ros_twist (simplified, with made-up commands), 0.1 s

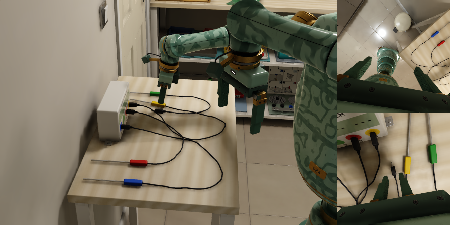R 297 -625 62, 15 -10 -98, -54 -84 0, 27. L 411 -20 364, 0 0 -100, 0 -100 0, 110. Base. Camera 924 642 878, -39 -75 -53, -89 46 1

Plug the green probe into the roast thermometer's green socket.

right_twist: {linear: {x: 0.018, y: -0.009, z: -0.105}, angular: {x: 0.00, y: 0.00, z: 0.00}}
right_gripper: {position: 0.020}
left_twist: {linear: {x: 0.000, y: 0.000, z: 0.000}, angular: {x: 0.00, y: 0.00, z: 0.00}}
left_gripper: {position: 0.110}
cmd_vel: {linear: {x: 0.000, y: 0.000}, angular: {z: 0.00}}
